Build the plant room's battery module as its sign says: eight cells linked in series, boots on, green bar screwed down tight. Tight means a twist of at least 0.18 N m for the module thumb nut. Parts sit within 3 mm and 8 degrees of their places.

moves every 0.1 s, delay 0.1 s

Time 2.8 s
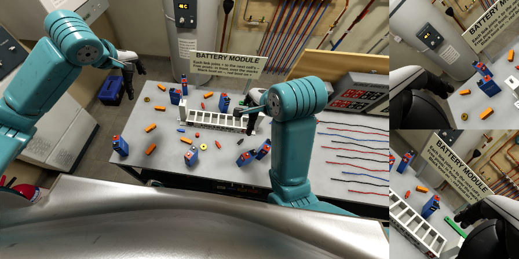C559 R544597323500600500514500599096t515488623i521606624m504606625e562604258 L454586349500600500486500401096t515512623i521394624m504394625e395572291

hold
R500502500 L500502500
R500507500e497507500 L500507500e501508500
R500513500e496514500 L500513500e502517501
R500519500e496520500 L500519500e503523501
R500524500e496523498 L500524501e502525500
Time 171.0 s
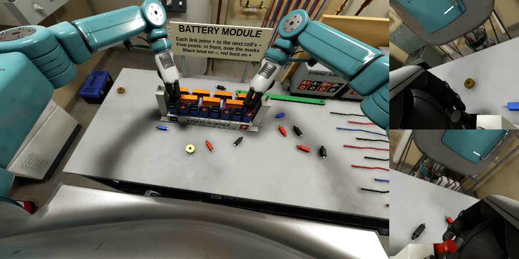C559 R551599337500600497428498431012t515532624i524560624m505559625e593547294 L481598347500600500451500587012t515467624i523439625m506440624e427543317

R500510500 L500508501
hold
R500509500t502522492m500490496
hold
L500503501t501484495i499509497m500506498
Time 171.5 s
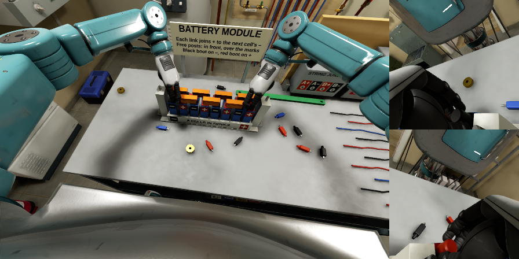C558 R551599337500600497428498431012t515532624i524560624m505559624e593548294 L481599347500600500450500587012t515467624i523439625m506440624e428544317

L500502500t500495499i500503499m500502499
L500500500t500501500i500499500m500499500
Lt500501500i499498500m500499500
Lt500501500i499498500m500498500
Lt500502500i500498500m500498500
L500499501t500503500i500496500m500496500
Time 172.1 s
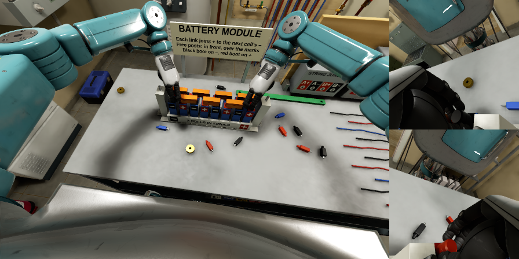C558 R551599337500600497428498431012t515532624i524560624m506559624e593548294 L481599347500600500451500587017t515470624i523437625m506439625e427544317

L500494501m500496500
L500488501t501503499i500498500m500498500
L500486501t500501500m500499500
L500486501m500499500
L500492501
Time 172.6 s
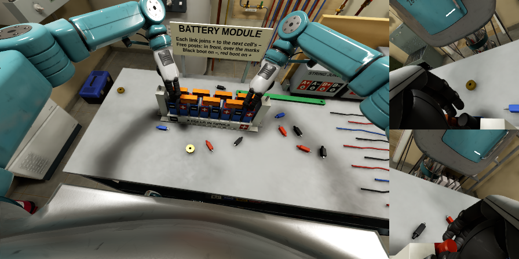C558 R551599337500600497428498431012t515532624i524560624m506559624e593548294 L481595347500600500450500587024t515473624i523434625m506435625e427542317

hold
Lm500499501
Lt500495500i500505500m500504501
hold
Lt500495500i500505500m500505500
Lt500495500i500505500m500506500
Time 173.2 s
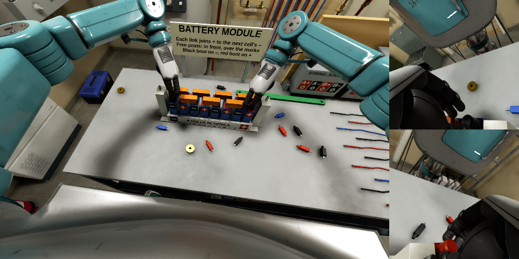C558 R551599337500600497428498431012t515532624i524560624m506559624e593548294 L481593347500600500450500587017t515469624i523438625m506437626e427541317

Lt500496500i500505500m500506500
L500500501t500496500i500505500m500506500
Lt500495500i500506500m500506500
Lt500495500i500506500m500506500
Lt500495500i500506500m500505500
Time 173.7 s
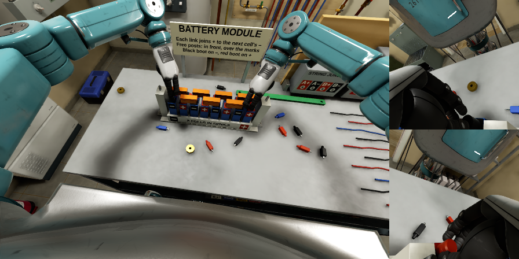C558 R551599337500600497428498431012t515532624i524560624m506559624e593548294 L481592347500600500451500587003t515463625i524445626m507445626e427541317

Lt500495500
Lt500496499i500503499m500503499
Lt501490496i499506497m499505497
L500503501t501490496i499505498
L500509501t501495498i499502499m500503498
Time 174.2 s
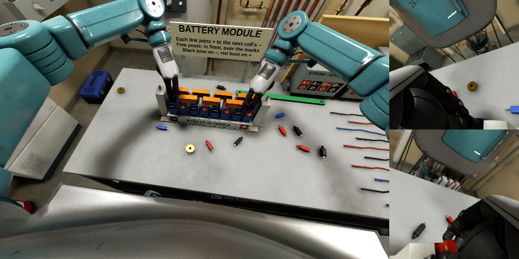C558 R551599337500600497428498431012t515532624i524560624m506559624e593548294 L481592347500600500451500587000t515458624i524450625m506450625e427541317

L500513501t500497499m500502499e501502500
L500513501
L500513501t501493498i499504499m500504499
L500513501
hold
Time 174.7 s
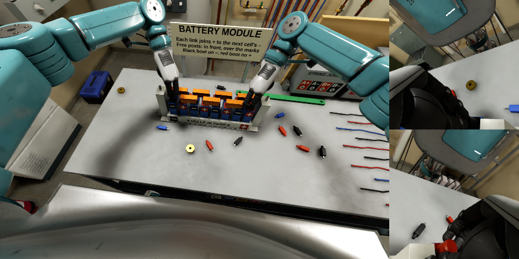C558 R551599337500600498428498431012t515532624i524560624m506559624e593548294 L481595347500600500450500587000t514460624i523452625m506451625e427542318

hold
R500505500t502517495i499493498m500493497 L500507501
R500501500t500506498i500498499m500497499 L500500500t501492498i500501500m499502499
R500500500500500500500t500499500i500501500m500501500 L499491500t501499499i501494501m500495500
Rt500499500i500501500m500501500 L498482500500498500500t500514500i502482502m500485501
Rt500498500i499502500m500502500 L494474503500493499500t500524501i500473501m501475501
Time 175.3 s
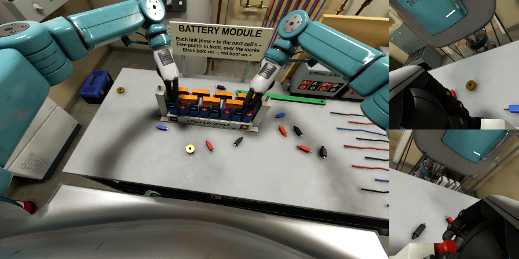C559 R551599336500600497428498431013t515531624i524561625m506560625e593548293 L481594346500600500451500587000t515459624i524451625m506451625e426541317

Rt500498500i500502500m500502500 L487473508500486499500t500523500i501476499m500480500
R500500500t500497500i500503500m500503500 L475483516500474500500i499484499m500484500
R500497500 L465495521500463500500i500493499e459495486
R500490500i500501500m500502500 L458506524500457500500e454499481
R500483500t500498500i500502500m500504500 L456511525500456500500e456503478
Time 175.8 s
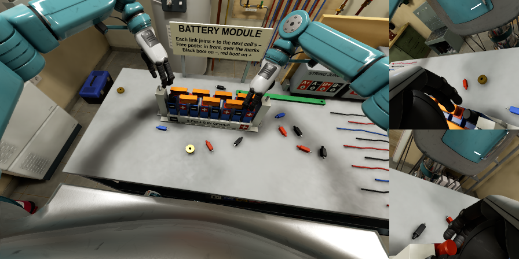C559 R551599336500600498428498431020t515528624i524564625m506563625e593548293 L473584351500600500428500569043t515483624i524424626m507425625e413537313

R503474502500504500500t500493500i500508500m501509500 L457516525500456500500e460505476
R507469505500510500500t500492500i500510500m501510500 L457519525500455500500e464505475
R515477512500521500500t500493500 L457522525500455500500e470505477
R523491518500533500500 L457525524500455500500e474505478
R530506522500541500500e528501482 L458529525500455500500e479505481
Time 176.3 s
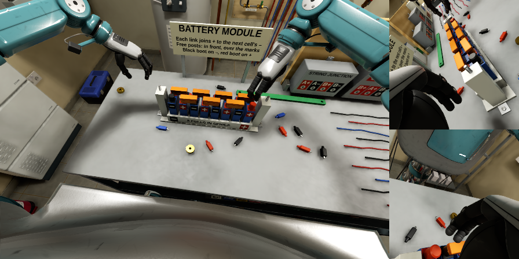C559 R555586339500600498418498443038t515520624i524573625m506574625e598542292 L448592365500600500401500486046t515484624i524422626m507423626e394539302

R532514524500544500500e529503478 L458532525501455500500
R531517524501545500500i500501500 L457535525501455501500
R531518524501546500500 L457537524500456500500
R531518525501546500500 L461536524501459500500
R532519525500545499500 L465532522501463501500
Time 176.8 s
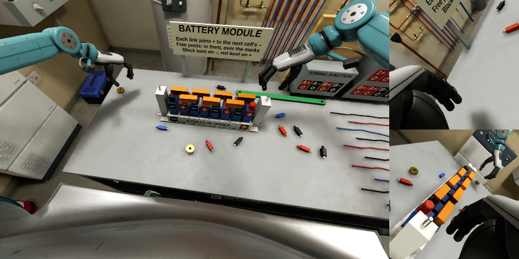C559 R569591350499600499401499511041t515519624i524575625m507575625e611544282 L427607377500600499437499422046t515484624i524422626m507423626e387542295

R532518524500545499500e514499485 L474524516501472501500
R531518524501545499500 L483516511500481501500
R531518524501545499500 L492509506500490501500
R531519525500545499500
R531521525500545499500
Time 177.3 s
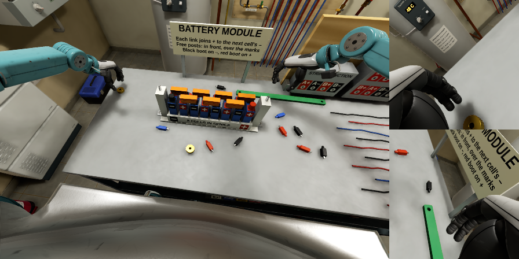C559 R586600363499600499441500581041t515519624i524575625m507575625e617545276 L413620386500600500485500401046t515484624i524422626m507423626e390545298

R528524523501543499500 L500500500
R522531518501533499500
R515535512500522499500e483512514
R508532506500512499500
R502523503500505499500
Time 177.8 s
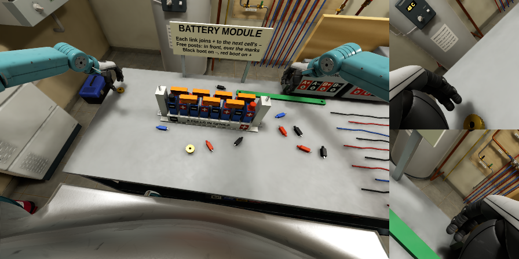C559 R601615374499600499512501599041t515519624i524575625m507575625e611548281 L413620386499600500486500401046t515484624i524422626m507423626e390545298

R501513501
hold
R500501500
hold
hold
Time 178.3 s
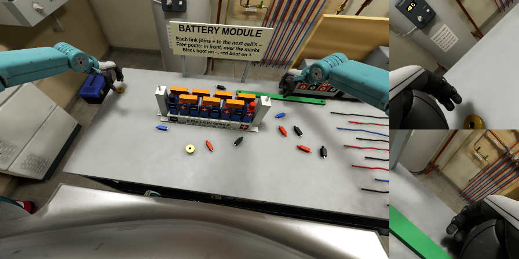C559 R601622375499600499516501599041t515519624i524575625m507575625e608551283 L413620386499600500486500401046t515484624i524422626m507423626e390545298

hold
L501500500
hold
L501500500
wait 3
R500506500
R501512500501501499500t500503500i500498500m500498500
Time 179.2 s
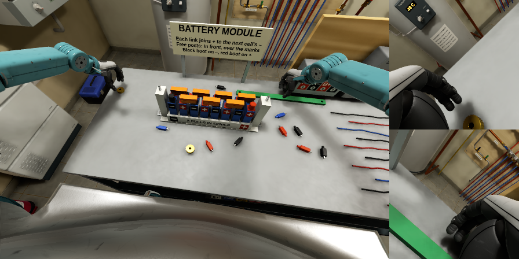C559 R601622375500600499516501599041t515519624i524575625m507575625e608551283 L413620386499600500486500401046t515484624i524422626m507423626e390545298

R501516500t500505500i500496500m500496500
R500516500
R500514500t500504500i500497500m500496500
R500510501t500504500i500497500m500496500
R500506500m500496500
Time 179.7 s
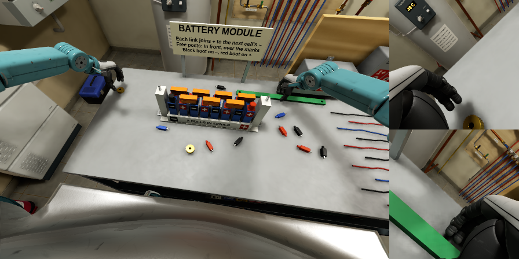C559 R602628375500600500517500599033t515523624i524572625m507571625e606555283 L413620386499600500486500401046t515484624i524422626m507423626e390545298

Rt500503500i500497500m500496500
Rt500504500i500497501m500496501
Rt500504500m500496501
Rt500505500i500497500m500501500
Rt501500500i500495500
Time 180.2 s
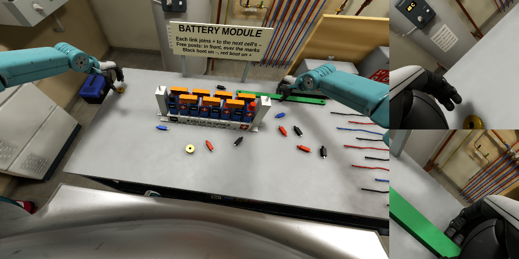C559 R602630375500600500517500599027t515525625i524568625m507566626e605556284 L413620386499600500486500401046t515484624i524422626m507423626e390545298

Ri500494500
R500501500t501505499i499499500m500497499
R500497500t501514497i499496498m500493498
R500492499t502522494i498493497m499490497
R500484500t502523493i499490497m499490497
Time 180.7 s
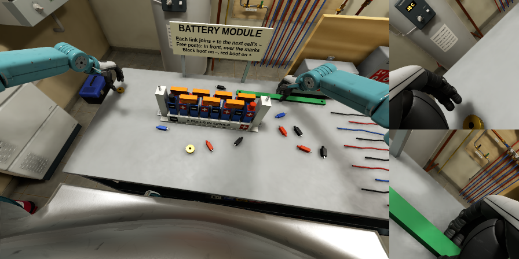C559 R602630375500600500517500599024t515527625i524566626m507566625e606555283 L413620386499600500486500401046t515484624i524422626m507423626e390545298

R500480501m499489496 L500500499
R500481500t501521493i499489497
R500486500
R500493500
hold
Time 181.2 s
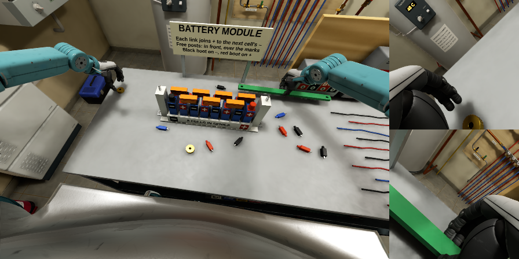C559 R602621375501600500517500599022t515528624i524566625m506566625e609552282 L413620386499600500486500401046t515484624i524422626m507423626e390545298

hold
R498491500
R496482499
R488473496e508483497
R477470491e509481497
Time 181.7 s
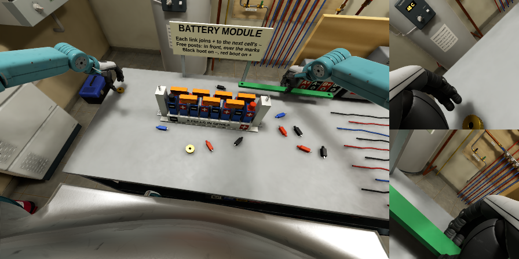C559 R600617375500600500517500599022t515528624i524566625m506566625e610550282 L413620386499600500486500401046t515484624i524422626m507423626e390545298

R462470487e507483497
R450475483499499500500e503487500
R446477481e498489504
R445478481e494490507
R445476481e490490510
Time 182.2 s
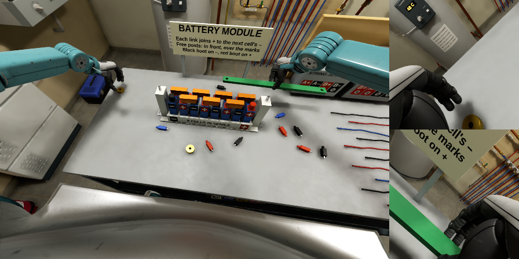C559 R578603367501600500516500599022t515528624i524566625m506566625e612542281 L413620386499600500486500401046t515484624i524422626m507423626e390545298

R445477481e486490513
R444477481499499499500e481490516
R444478481e478490517
R445478481e475489518
R445477481e470488519
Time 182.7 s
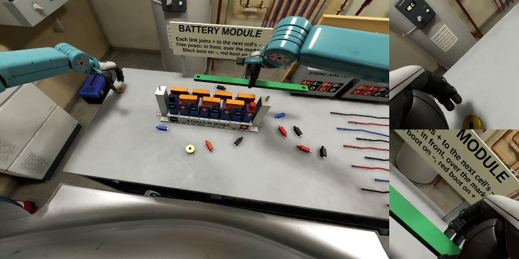C559 R548591357502600500515500599022t515528624i524566625m506566625e604537288 L413620386499600500486500401046t515484624i524422626m507423626e390545298

R445477481e468488518
R446478482500499500500e464487517
R453484484
R462491487
R477501492
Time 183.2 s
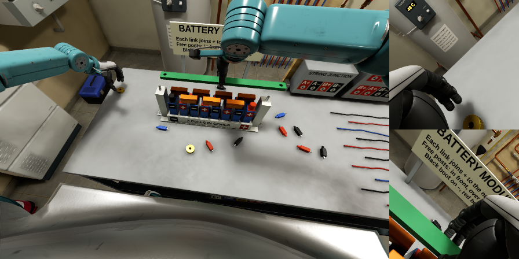C559 R521581348502600500515500599022t515528624i524566625m506566625e588531297 L413620386499600500486500401046t515484624i524422626m507423626e390545298

R490508496
R498508499
hold
hold
hold
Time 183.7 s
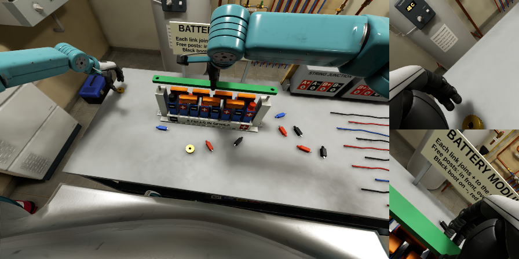C559 R517583346502600499515500599022t515528624i524566625m506566625e582532299 L413620386499600500486500401046t515484624i524422626m507423626e390545298

R500504500
R501509499499500500500
R501510499
R500509500
R500508500
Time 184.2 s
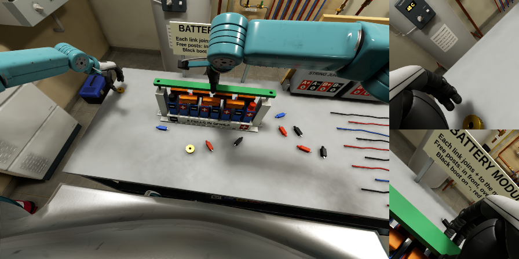C559 R517586346502600498515501599022t515528624i524566625m506566625e583534299 L413620386499600500486500401046t515484624i524422626m507423626e390545298

R500508500
R500507500t501520494
R500507499
R500506499
R500506500
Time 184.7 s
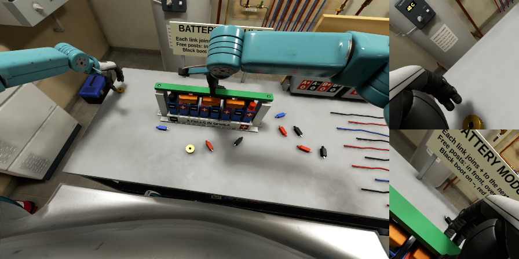C559 R517591346502600498515501599022t514528624i524565625m506566625e582536299 L413620386499600500486500401046t515484624i524422626m507423626e390545298

R500506501
R500506500
hold
hold
R500501500
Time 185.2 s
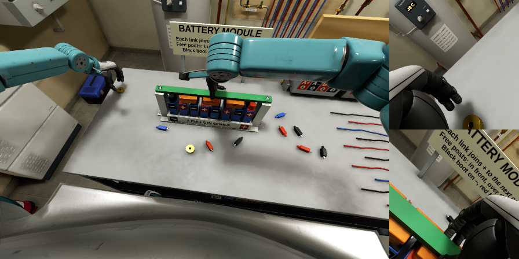C559 R517594346502600499515501599022t514528624i524565625m506566625e582538299 L413620386499600500486500401046t515484624i524422626m507423626e390545298

hold
L500501500
L500506501500500499500
L499512502t500496500i500503500m500503500
L499516502t500494500i500505500m500506500
L499517501i500505500
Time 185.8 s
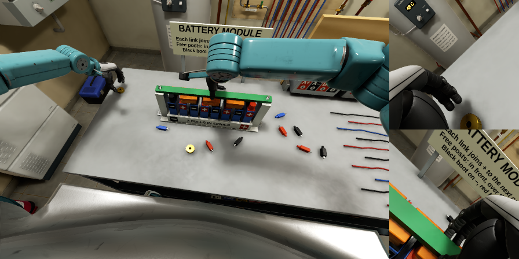C559 R517594346502600499515501599022t514528624i524565625m506565625e582538299 L413622386500600500486500401046t515484624i524422626m507423626e391546299

L500514500t500496500i500506500m500506500e505504504
Re501497500 L500511500t500496500i500506500m500506500
L500506501i500506500m500506500
Lt500497500i500506500m500506500
L500500500t500496500i500506500m500506500
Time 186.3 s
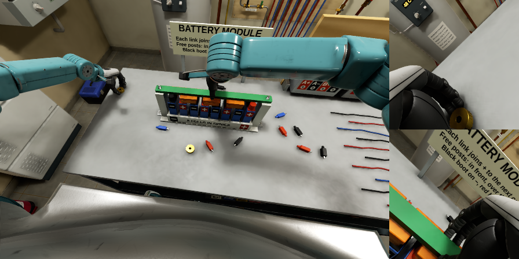C559 R517594346502600499515501599022t514528624i524565625m506565625e582537299 L413629386500600500486500401029t515477624i524432626m507433626e394549300

Lt500501500i500506500m500501499
Lt500499500i499501500m500502499
L500499500t501492498i499503499m499504498
L500495500t502485497i499505498m499507498
L500490500t501486497
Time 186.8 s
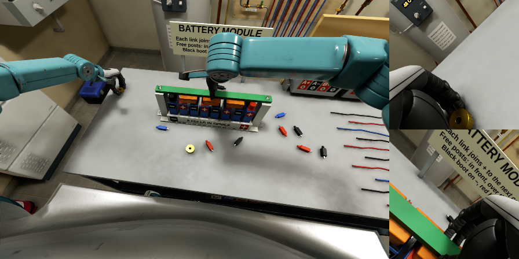C559 R517594346502600499515501599022t514528624i524565625m506565625e582537299 L413629386500600500486500401026t515477624i524436626m507435625e393549300

L500484500i499506498
L500481500
L500483501t501486497i499507498m500507498
L500489500t501484496i499508498m500508497
L500494500t501482496m500509497
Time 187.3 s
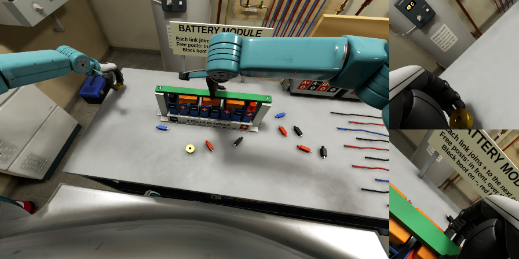C559 R517594346502600499515501599022t514528624i524565625m506565625e582537299 L413622386500600500486500401024t515475624i524436625m506436626e391545299

hold
Li498508497
Li498509497
R500501500t502515496i498492498m500491497 L501499500
Rt501505499i499497499m500497499 L506495496
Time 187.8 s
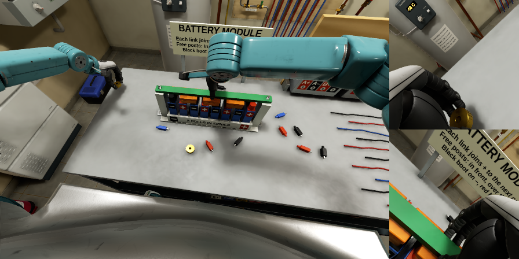C559 R517594346502600499515501599022t514528624i524565625m506565625e582537299 L413620386500600500486500401023t515475624i524436625m506436626e391544298

R501500501t500499500i500501500m500501500 L514490492
Rt500499500i501502500 L525483486
R500498500t500499500i501502500m500502500 L535476480
R500492499t500499500i500503500m500503500 L541471476e492484493
R499484495t500498500 L544468474499500500500
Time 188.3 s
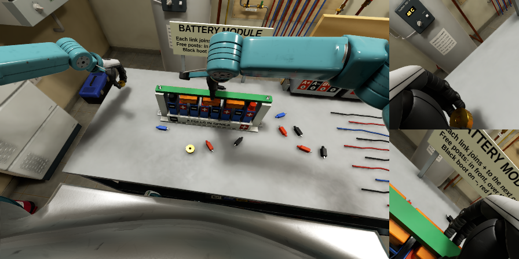C559 R517594346502600498515501599026t514525625i524567625m506567625e582537299 L423613381500600500486500401024t515475624i524437625m506436626e387541296

R497479482500498500500t500493500i500507500m500508500 L546467473
R492480468500494500500t500491500i500508500m500508500 L547468473
R485493461500482500500t501493500i500507500m500507500 L547468473
R479509459500470501500e512503496 L547467473e511485511
R477526461500462501500e513511495 L546468473
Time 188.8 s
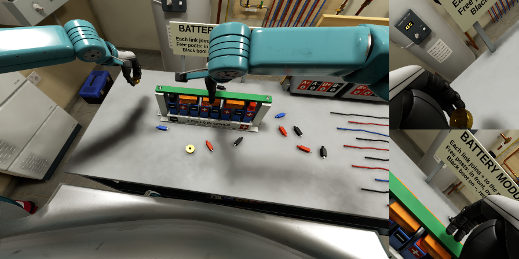C559 R515586337502600499508501600041t514519625i524575625m506575625e585534298 L444598368500600500486500401024t515475624i524437625m506436626e387534296

R477537464499461501500e509518496 L545469474499501501500
R479545468499464501500 L540476477
R481550472499469501500 L532485482499500500500
R484548477500473501500 L520497489
R486542480500477501500 L509506495
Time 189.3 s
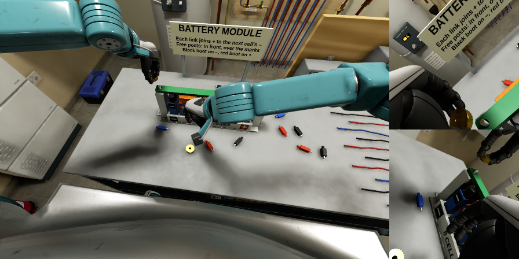C559 R502605316501600500441501581045t515517625i524577625m506577625e588544296 L468583354499600499485499401024t515475624i524437625m506436626e396527303

R490532485500483501500e496514498 L502507498
R494521490500489501500
R497510496 L500501500
R499503499499499500500
hold
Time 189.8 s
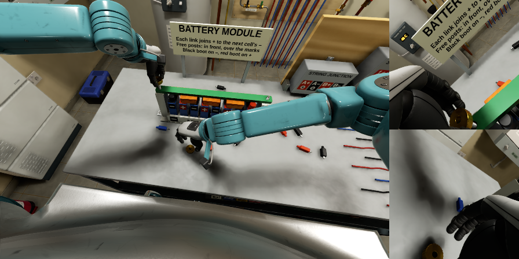C559 R497620309500600500421500562045t515517625i524577625m506577625e587552295 L471585352500600499485499401024t515475624i524437625m506436626e398528305

hold
R500506500
R500513499t500505500i500497500m500497500
R500517499501500500500t500507500i500495500m500495500
R500517500
